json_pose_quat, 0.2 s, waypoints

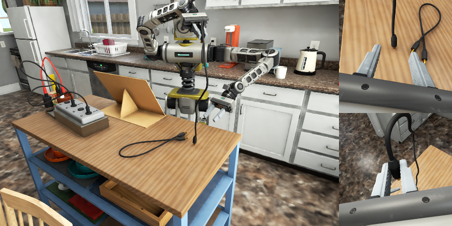R 528 182 1386, 69 48 -54, 57 -82 0, 17. L 531 234 1019, 71 -50 -50, -57 -82 0, 50. Base. Camera 1483 342 1471, -87 -28 -41, -30 95 -3
{"right": {"position": [0.528, 0.182, 1.386], "rotation": [0.146, -0.837, -0.263, -0.456], "gripper": 0.017}, "left": {"position": [0.531, 0.234, 1.019], "rotation": [0.150, 0.826, -0.260, 0.477], "gripper": 0.050}, "base": [0.000, 0.000, 0.000]}

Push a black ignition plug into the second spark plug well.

{"right": {"rotation": [0.146, -0.837, -0.263, -0.457], "gripper": 0.000}}
